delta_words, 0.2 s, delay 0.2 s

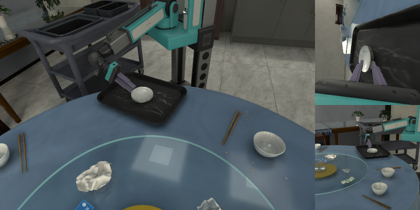R -180 629 854, 75 54 -38, -48 84 24, 32. Camera 678, -3 67 74, 100 5 0

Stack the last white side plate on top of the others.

R left 6 up 1 away 3 tipaway 0
